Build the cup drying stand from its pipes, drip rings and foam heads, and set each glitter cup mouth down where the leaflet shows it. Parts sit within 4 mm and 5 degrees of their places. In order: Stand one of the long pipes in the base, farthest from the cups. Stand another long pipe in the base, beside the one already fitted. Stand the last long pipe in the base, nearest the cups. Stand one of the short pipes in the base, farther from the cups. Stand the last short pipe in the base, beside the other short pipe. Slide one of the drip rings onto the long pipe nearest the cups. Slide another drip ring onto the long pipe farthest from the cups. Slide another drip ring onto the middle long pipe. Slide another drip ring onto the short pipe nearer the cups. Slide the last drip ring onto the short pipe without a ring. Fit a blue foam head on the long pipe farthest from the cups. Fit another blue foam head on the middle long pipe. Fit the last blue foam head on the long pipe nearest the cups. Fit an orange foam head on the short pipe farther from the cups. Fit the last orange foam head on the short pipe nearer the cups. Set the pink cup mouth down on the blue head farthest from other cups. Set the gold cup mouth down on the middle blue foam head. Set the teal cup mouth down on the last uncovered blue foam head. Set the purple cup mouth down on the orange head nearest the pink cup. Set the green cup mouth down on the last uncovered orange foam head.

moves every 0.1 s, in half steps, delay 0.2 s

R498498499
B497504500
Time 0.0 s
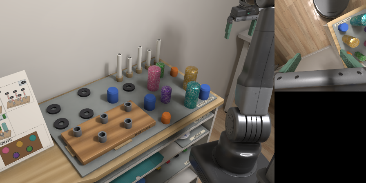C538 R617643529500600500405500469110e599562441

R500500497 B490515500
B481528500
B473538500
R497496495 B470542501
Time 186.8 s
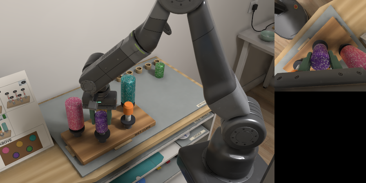C538 R475682431501600500400501503045e526551405

R503498500500500500516
hold
hold
hold
R501496498
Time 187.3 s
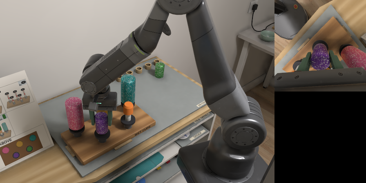C538 R475682431501600500400501503060e526551405

R501478498
R502454501
R506428508
R512412520
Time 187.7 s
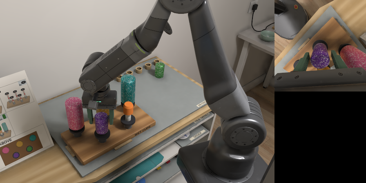C538 R475678431501600500400501503061e529549405

R524412543
R537428565
R546452585
R551474595
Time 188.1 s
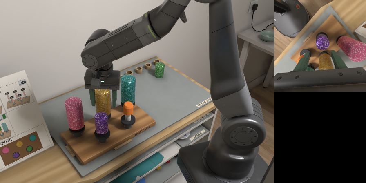C538 R479660439500600500400500503061e543543406

R553490599
R555498600
R555500600
R555500600
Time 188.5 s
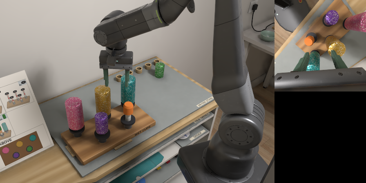C538 R490657460500600499400500503061e547542413

R556502598
R556504598
R555512597
R552522597
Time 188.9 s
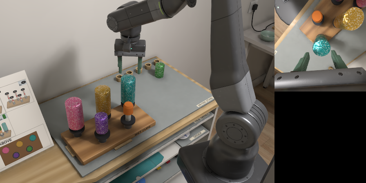C538 R502657481500600499400500503061e548544423

R551534595
R551542592
R550544591
R550544591
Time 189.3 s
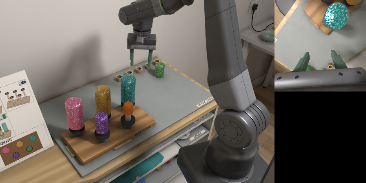C538 R513664502500600499400500503061e547549436

R550544591
R551544589
R549544588
R549544588
